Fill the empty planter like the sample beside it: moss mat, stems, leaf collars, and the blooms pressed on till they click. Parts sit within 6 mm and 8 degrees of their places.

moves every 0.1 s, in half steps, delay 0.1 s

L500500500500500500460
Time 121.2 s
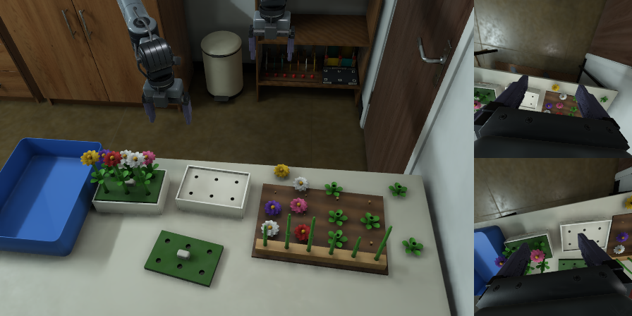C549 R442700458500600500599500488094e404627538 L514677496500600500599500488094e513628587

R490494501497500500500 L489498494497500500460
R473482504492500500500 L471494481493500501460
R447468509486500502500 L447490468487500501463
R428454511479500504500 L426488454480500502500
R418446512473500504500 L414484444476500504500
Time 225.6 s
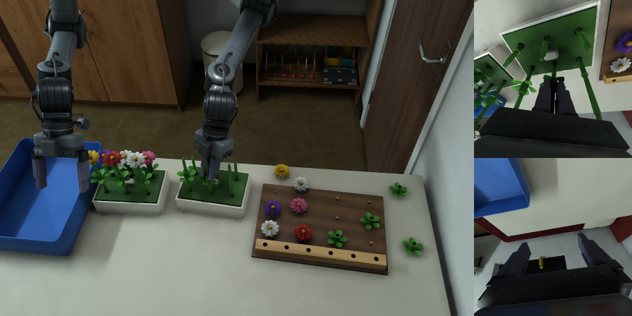C549 R388689390493582443599500489094e369657508 L468722424480594472581500442015e506650522

L500500500
hold
hold
hold
hold
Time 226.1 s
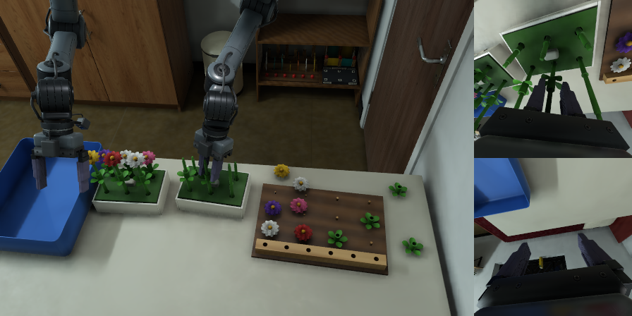C549 R387689390493582443599500489094e369657508 L468722424480594472581500442031e506650522

L501498501
L507486510
L516474523500498500500
L526462536500492500500
L534456548500486500500
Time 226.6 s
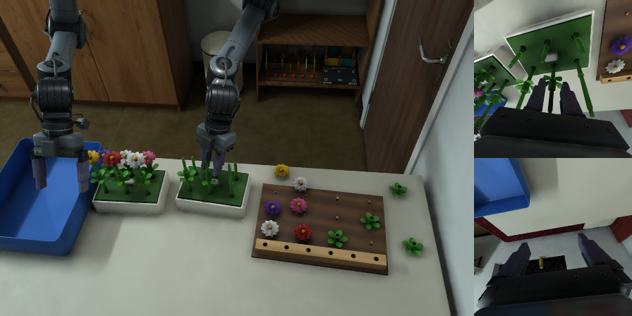C549 R388689390493582443599500489094e369657508 L471718427481594472582500443031e508649525

L545458562500482500500
L558466572500478500500
L573478566500474500500
L586490550500474500503
L596502522500474500500
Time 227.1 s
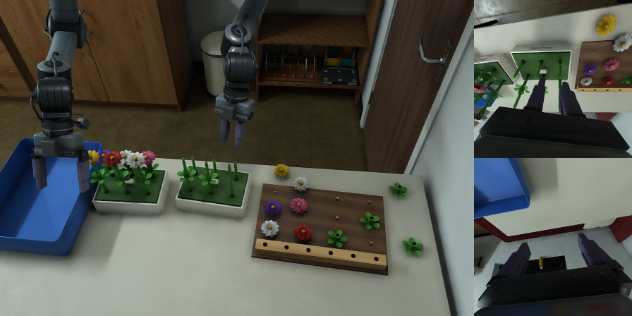C549 R387689391493582443599500489094e369657508 L487709444486594469592500461031e516635543

L600510498500474500500
L598516473500474500500
L593520456500474500500
L585520444500476500500e490550457
L581522437500476500500
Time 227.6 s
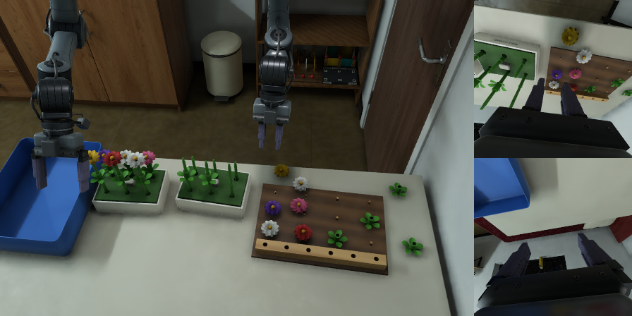C549 R388689391493582443599500489094e369657508 L513712439495594466599500485034e520632545

L577524433500474500500
L574524430500474500500
L570526425500474500500
L566530424500474500500
L564534422501474499500
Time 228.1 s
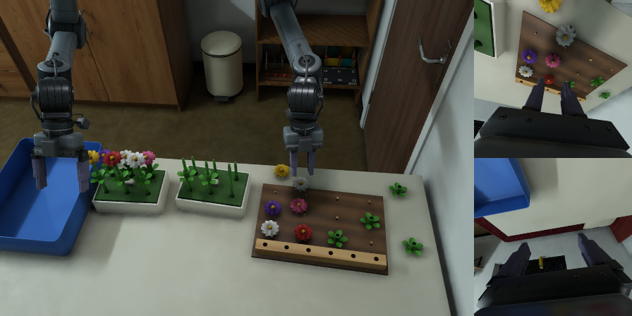C549 R387689391493582443599500489094e369657508 L534720420503594466600500510034e518648527

L563536424501476499500
L559542425499476499500
L553550428499474499500
L544556439500476500500
L534556449500478500500
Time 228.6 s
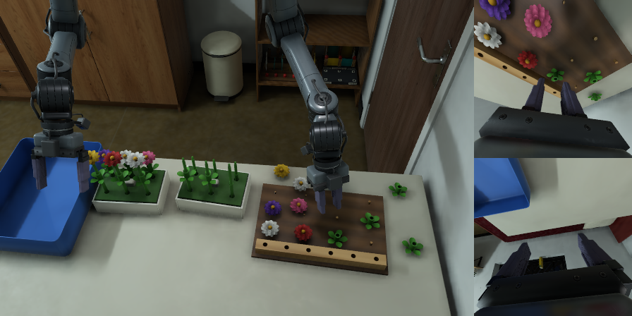C549 R388689391493582443599500489094e369657508 L550732399511594468594500533034e523658504

L522550468499484499500
L510538485499492499500
L503520494500496500500
hold
L500500500
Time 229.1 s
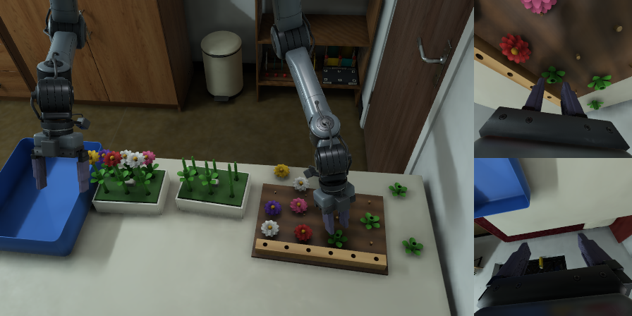C549 R387689391493582443599500489094e369657508 L554742393514594469590500543034e527660493

hold
hold
hold
L502516496
L503534492
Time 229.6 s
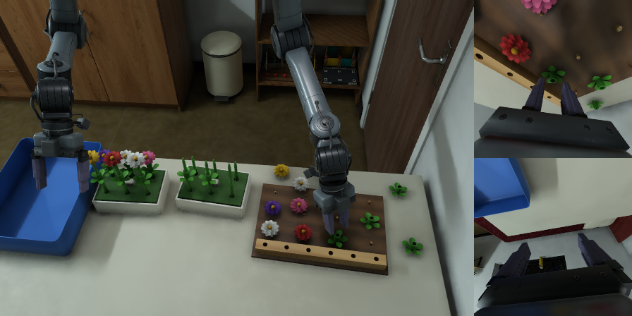C549 R387689390493582443599500489094e369657508 L554742393514594469590500543034e527660493

L504538490
L504532490
L502518496
hold
L500500500
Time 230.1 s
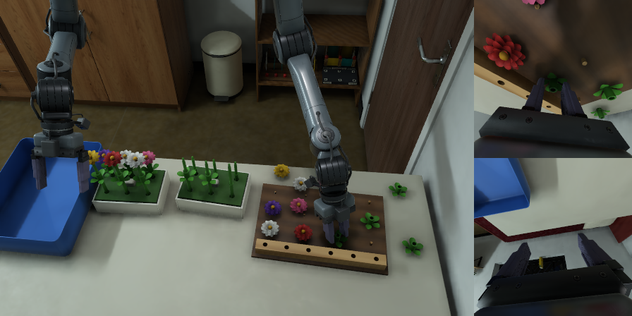C549 R387689390493582443599500489094e369657508 L555750391514594469590500543034e528660488

L500500500500500500476
hold
hold
hold
hold
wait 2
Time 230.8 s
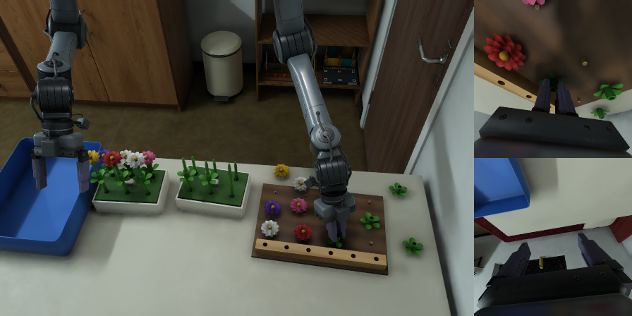C549 R387689390493582443599500489094e369657508 L555750391514594469590500543015e528660488

hold
L500484500
L500468500
L493464504501504499500
L480464505500508500500
L461452512500512500500
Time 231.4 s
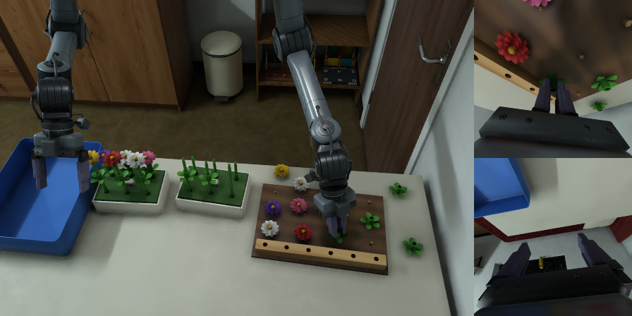C549 R388689390493582443599500489094e369657508 L554743391514594469591500541015e527660490

L444438517500518500500
L431432524500522500500
L426432526500522500500
L423434529500522500500
L419436530501522501500
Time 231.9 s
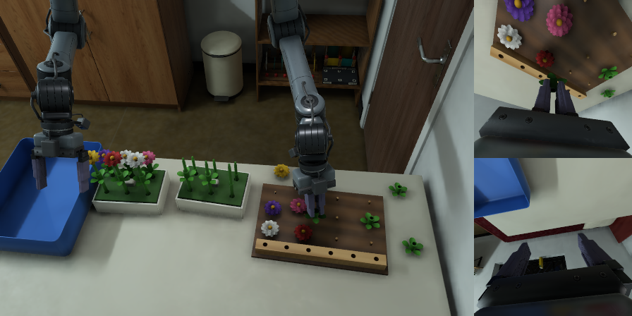C549 R387689391493582443599500489094e369657508 L537726397509594466597500524015e524658502

L417438532501522501500
L416440533500524500500
L416444536500522500500
L416448536500522500500
L413450536500522500500
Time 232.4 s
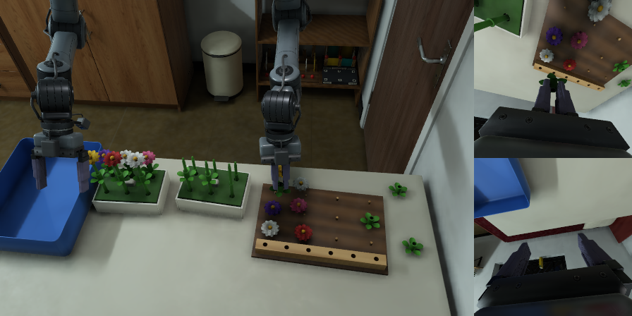C549 R388689391493582443599500489094e369657508 L514709406501594466600500503015e527654514

L411452537501520501500
L410456539501520501500
L413460539499520501500
L427468533500516500500
L443480527501512501500
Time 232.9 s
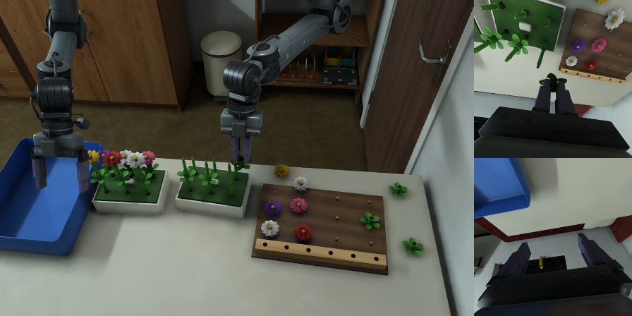C549 R388689390493582443599500489094e369657508 L489696418495594466598499483015e557648499

L461496517501508501500
L481510509
L496508501500502500500
L499504499
hold
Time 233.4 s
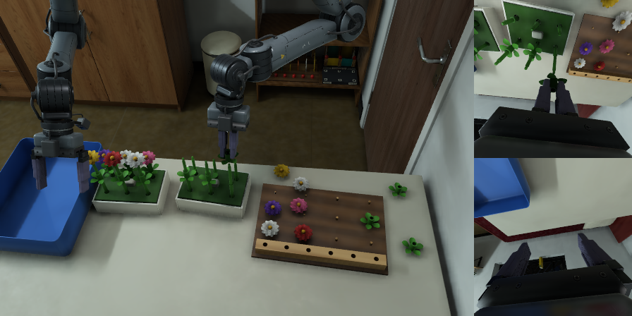C549 R388689390493582443599500489094e369657508 L483696420493594467598500479015e560648493

L501500499
hold
hold
hold
hold
hold
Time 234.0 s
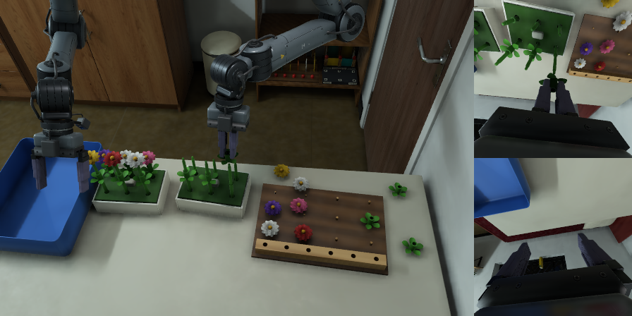C549 R388689390493582443599500489094e369657508 L483696420493594467598500479015e559648493

L500512500
L499524501
L500528500
L500526500
L499526501
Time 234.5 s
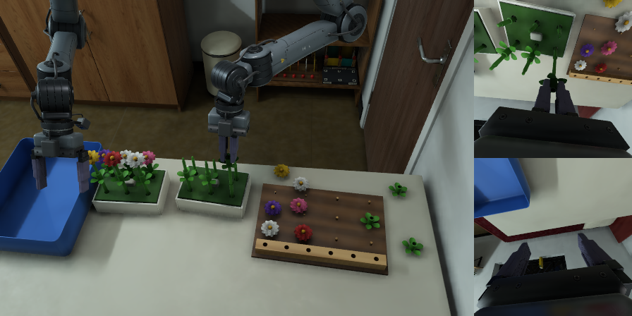C549 R388689390493582443599500489094e369657508 L484701420493594467598499479015e560648492

L500522500
L500512500
hold
hold
hold
L500520500
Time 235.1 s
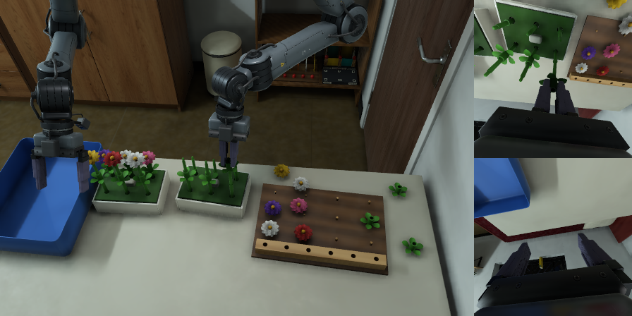C549 R387689390493582443599500489094e369657508 L483705420493594467598500479015e561647491

L500540500
L500552500
L500556500e500500489
L500552500
L500542500
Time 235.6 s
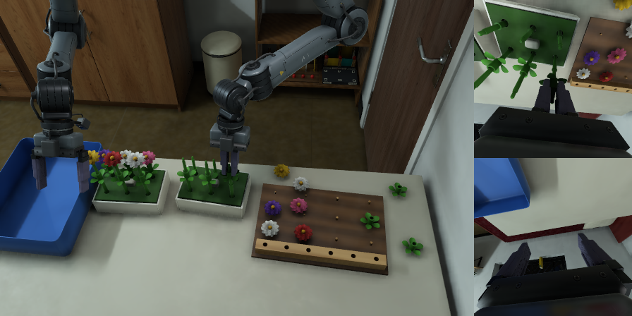C549 R387689391493582443599500489094e369657508 L483716420493594467598500479015e561648489

L500524503
hold
hold
hold
L500500500500500500516
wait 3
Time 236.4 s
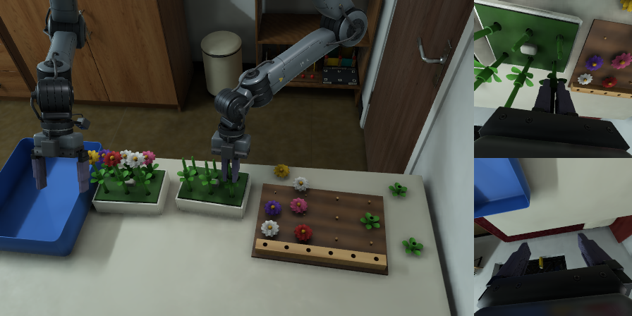C549 R387689390493582443599500489094e369657508 L483722421493594467598500479015e560648488

hold
hold
L500498503
L502486514
L508472526
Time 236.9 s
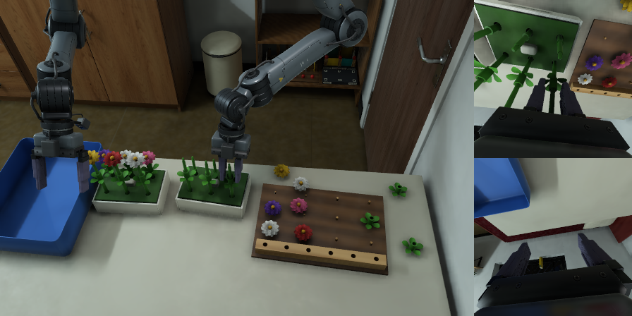C549 R387689390493582443599500489094e369657508 L483721421493594467598500479031e560648488

L513460534500494500500
L522454535500488500500
L541462517500486500500
L558474497500484500500
L574492479500482500500e505482575
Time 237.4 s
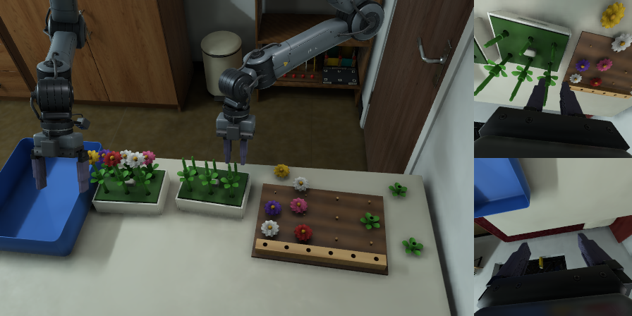C549 R387689390493582443599500489094e369657508 L489711428495594466599500486031e569641487

L586508465500480500503e482494591
L594520460500478500500
L599526462500478500500
L601528464499478499500
L601530467499478499500
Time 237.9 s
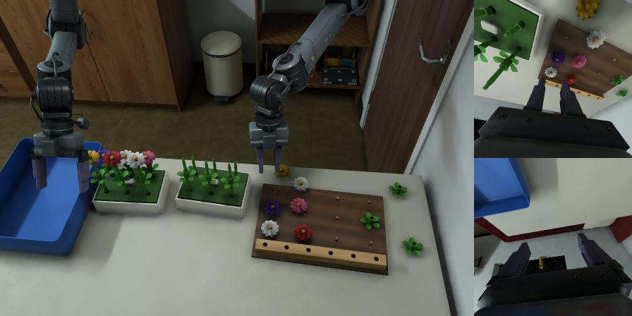C549 R387689391493582443599500489094e369657508 L512714420501594466600500505034e563641509

L600530469500480500500e486508505
L595532473500480500500e493508496
L597534474499480499500e496506490
L598536478500480500500e498506486
L598536481500480500500
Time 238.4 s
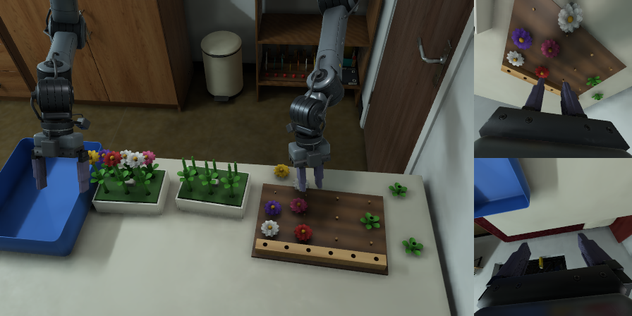C549 R388689391493582443599500489094e369657508 L543724411509594467596500526034e559643510

L597538483499482499500
L597540486499482499500
L595540487501482499500
L588538488501484499500
L575536489500486500500
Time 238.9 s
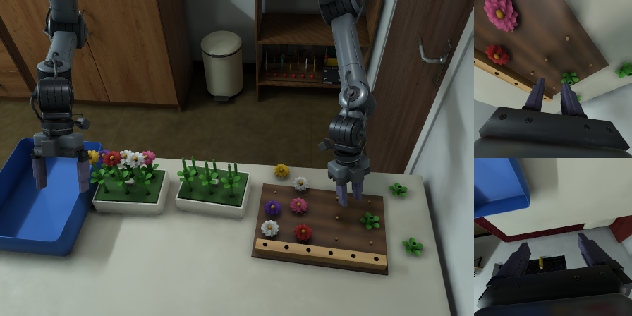C549 R388689391493582443599500489094e369657508 L567734408514594469591500542034e560644505

L551534493500490500500
L528528495500494500500
L511516497
hold
hold
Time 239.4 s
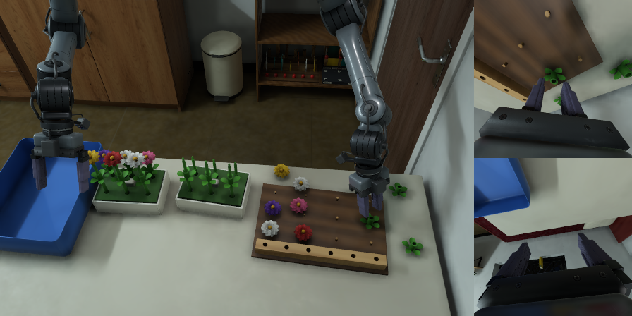C549 R387689390493582443599500489094e369657508 L579742406516594470587500549034e560646499

hold
hold
L503516494
L506532489
L506536489
L503532492
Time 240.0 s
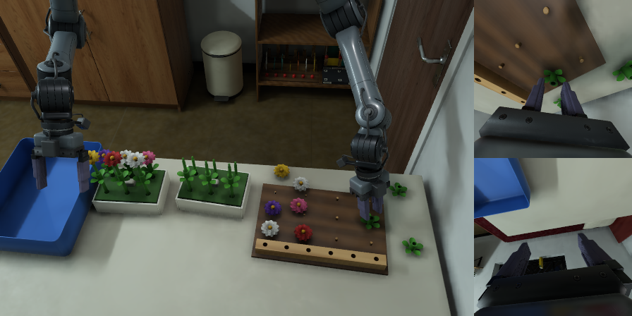C549 R388689391493582443599500489094e369657508 L580745405516594470587500549034e560647496

L503520497
L501506499
hold
L500498500500500500476
hold
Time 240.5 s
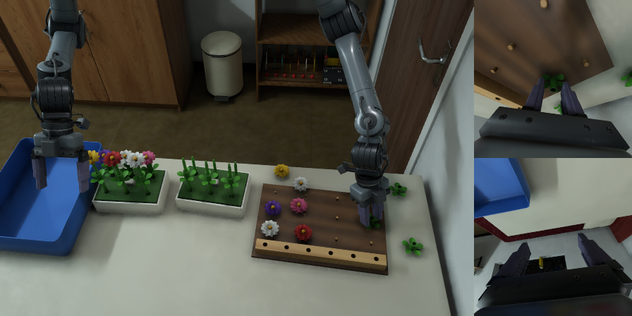C549 R387689390493582443599500489094e369657508 L581750403516594470587500549034e559648493

L500500500
hold
hold
hold
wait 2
L500484500
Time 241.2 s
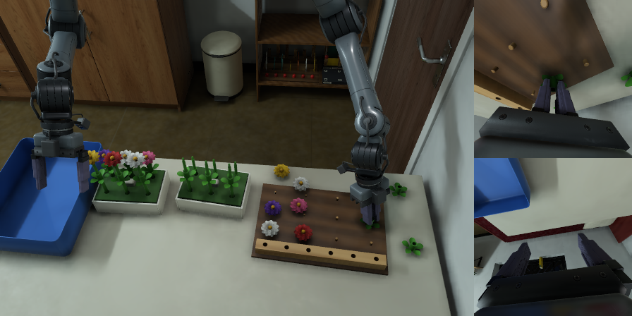C549 R387689390493582443599500489094e369657508 L581750403516594470587500549015e559648493

L499470501
L493470504500504500500
L481474509500508500500
L457472522500516500500e512484536
L436468531500524500500e514478547
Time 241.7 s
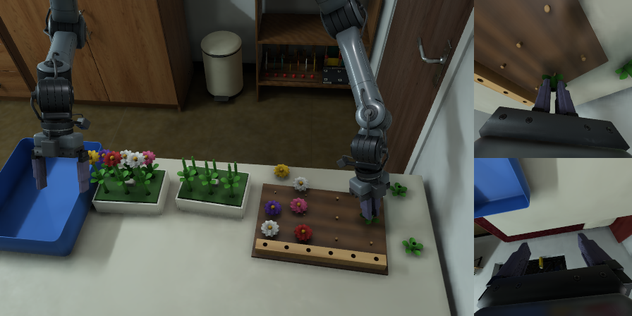C549 R388689390493582443599500489094e369657508 L579744404516594470589500546015e560647497

L421466536500528500500
L413464539500532500500
L407464539500532500500
L408464537500530500500
L407466536500530500500
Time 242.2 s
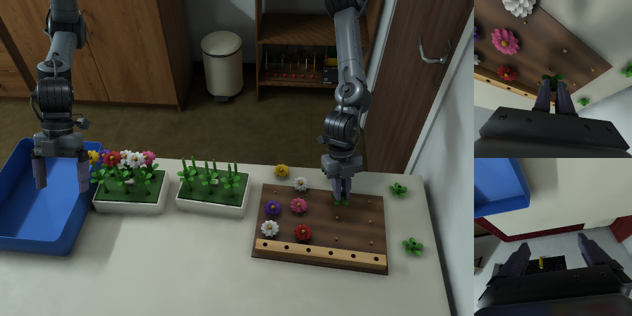C549 R387689391493582443599500489094e369657508 L557734414508594467598499521015e563640510

L406468534499530501500
L406468534500530503500
L404468533501530501500
L404470530500530500500e507490504
L404470530500528500500e506494500
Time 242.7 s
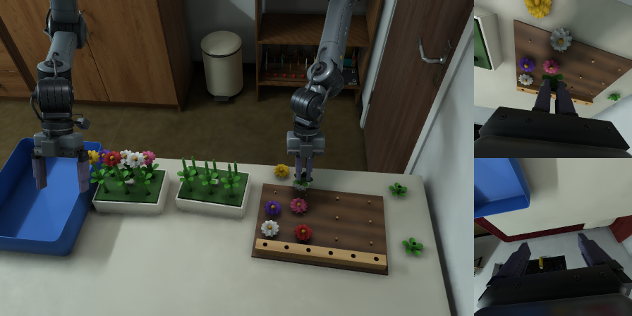C549 R388689390493582443599500489094e369657508 L528723425496594466599500489015e565635518

L404472530500528500500
L400474529500528500500
L400474526500526500500
L400474526500526500500
L400476526499526501500
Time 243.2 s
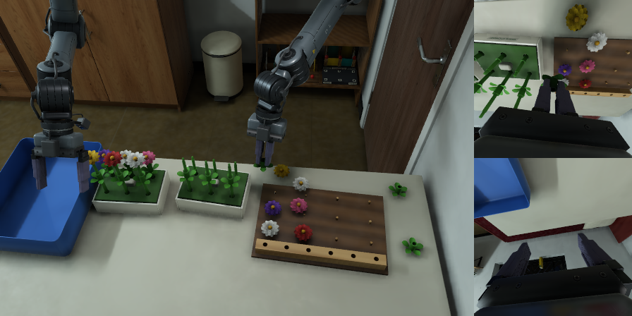C549 R387689391493582443599500489094e369657508 L503717432489594468594500466015e564636516

L399478524500526503500
L399482521501526501500
L398482520500526500500
L398486520500526500500
L402490519500524500500
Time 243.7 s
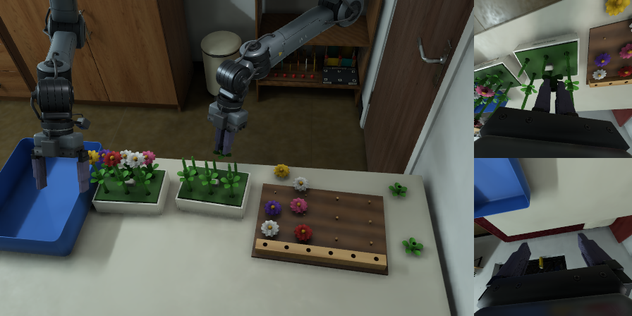C549 R387689391493582443599500489094e368657508 L475711438481594472583500444015e560645503

L415496515500520500500
L433504511500514500500
L460514507501508501500
L484518504501506501500
L496514504
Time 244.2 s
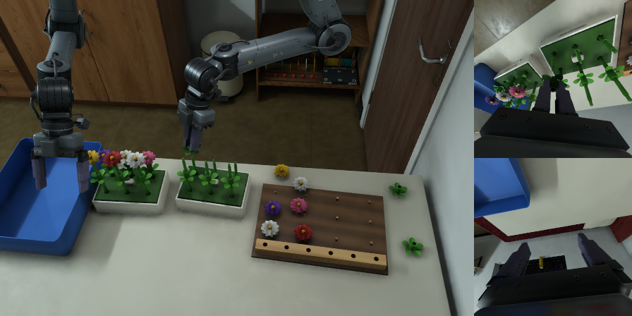C549 R387689390493582443599501489094e369657508 L455711441477594475572500431015e550653489

hold
hold
hold
hold
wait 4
L501512499
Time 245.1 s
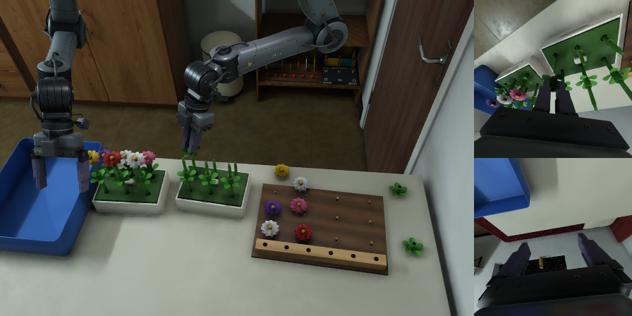C549 R387689390493582443599500489094e369657508 L455713441476594476571500430015e549653491

L503524500
L501528501
L501526501
L500524500
L500522500
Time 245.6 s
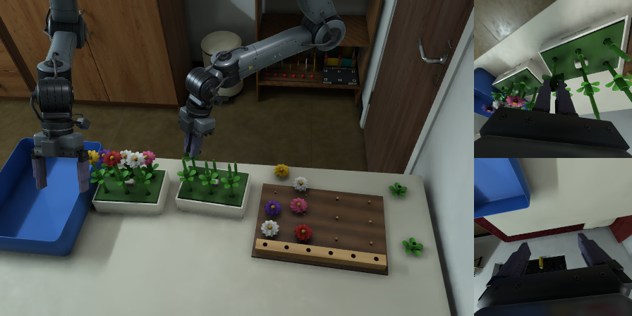C549 R387689391493582443599500489094e369657508 L455718441476594476571500430015e548653494

L501514501
hold
L500500500
hold
hold
hold
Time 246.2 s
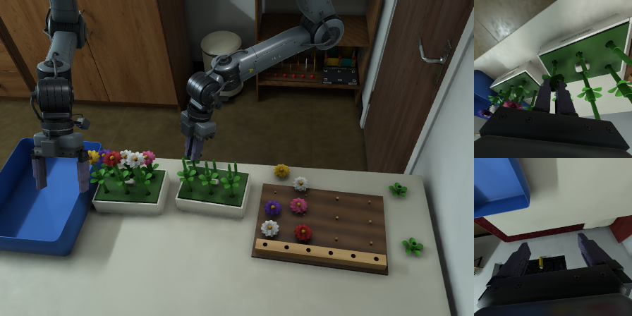C549 R387689390493582443599500489094e369657508 L455721442476594476571500430015e547654495

L500518500
L500534500
L500538500
L500534500
L500520500
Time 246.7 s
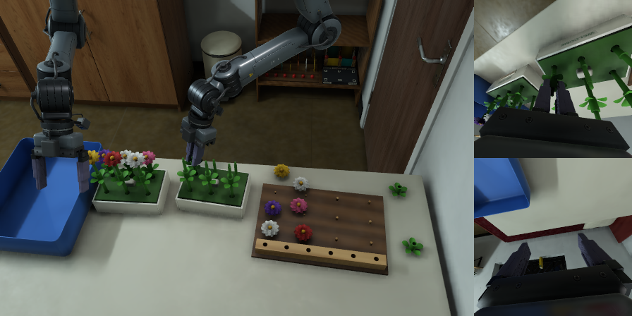C549 R387689391493582443599500489094e369657508 L455728442476594476571500430015e546654496

L500506500
hold
hold
L500500500500500500516
hold
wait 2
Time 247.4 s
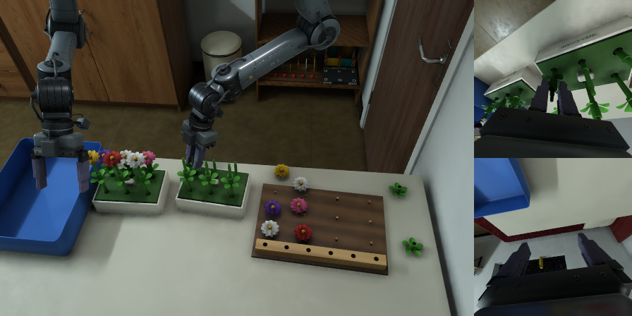C549 R387689390493582443599500489094e369657508 L455730442476594476571500430029e545654496

hold
hold
L504492504
L514480515
L523464522500498500500
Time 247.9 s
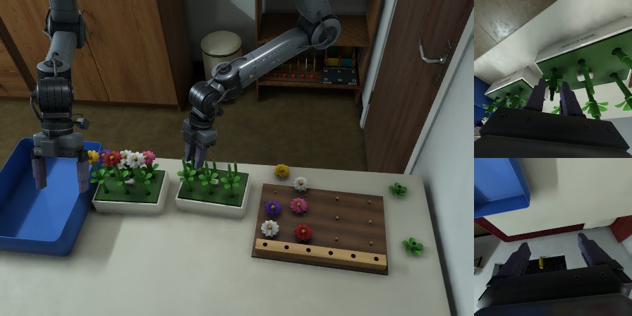C549 R387689390493582443599500489094e369657508 L456728442476594476571500430031e545654497

L532450522500496500500
L535440505500492500500
L539432477501490499500
L546438456500488500500
L562458446500488500500
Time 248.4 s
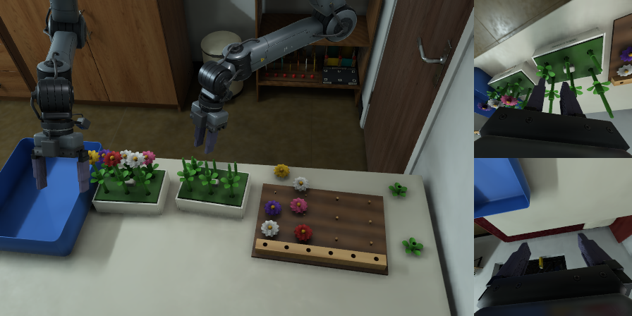C549 R388689390493582443599500489094e369657508 L465713442477594474576500435031e555649498

L579478450500488500500
L589492457500488500500
L600502463499488499503
L605508472499486499500
L607512479499486499500
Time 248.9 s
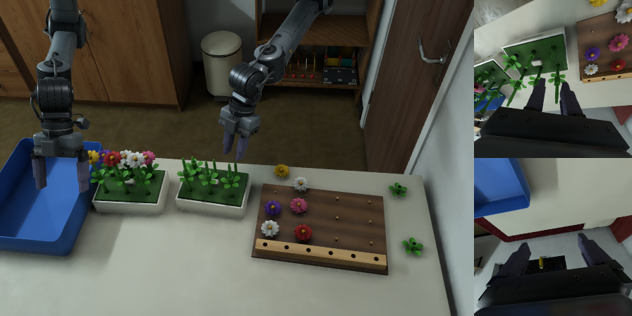C549 R387689391493582443599500489094e369657508 L489709430480594472583500444031e546645521

L605516486501486499500
L604518487500486500500
L604522490500486500500
L603522496501486499500
L602522497500486500500
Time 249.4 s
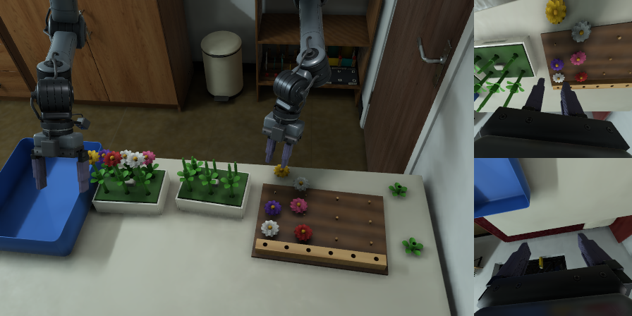C549 R388689391493582443599500489094e369657508 L518714427485594469590500456034e542643526

L602524500500486500500
L602526503500484497500
L602526503499484499500
L599528505500484500500
L600528507500484500500e514498492
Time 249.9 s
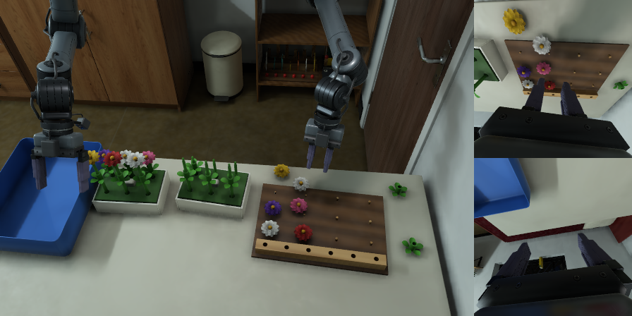C549 R387689391493582443599500489094e369657508 L549722428490594467596500471034e550640525

L599528505500482500500
L599530508500482500500
L600530510500482497500
L600530510500482497500
L597532510500482500500
